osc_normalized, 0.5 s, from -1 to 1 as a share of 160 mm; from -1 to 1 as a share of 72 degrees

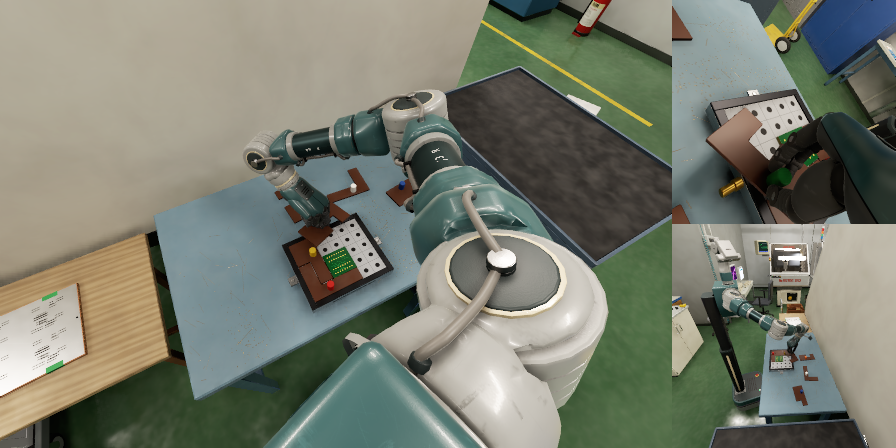R 437 -295 88, -4 4 -100, -95 -31 3, 10, tips 15 33 124, 24 57 126, 6 58 125, -10 43 56, -22 42 51. Base. Head -44 58. Camera 104 -52 725, 38 -36 -85, -69 -72 0

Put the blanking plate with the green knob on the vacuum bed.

[-0.159, -0.106, -0.116, 0.004, 0.004, -0.226, 1.00, 0.000, 0.000, 0.000, 0.000, 0.000, 0.000, 0.000, 0.000, 0.000, 0.000, 0.000, 0.000, 0.000, 0.000, 0.000, 0.000, 0.000, 0.000, 0.000, 0.000]
